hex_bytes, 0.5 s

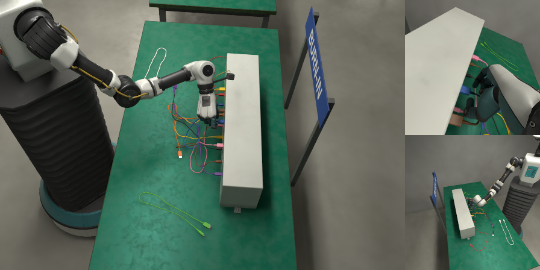R 95 1235 926, 29 95 -4, -14 0 -99, 14, tips 17 25 107, 18 65 108, 7 43 67, -9 40 60, -22 40 55. Base. Camera 1344, 3 82 57, 100 -3 0

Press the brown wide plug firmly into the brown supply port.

7CD7937068118177CAE147FF8257F78077DB8058008088258028058177F57F3816800800800
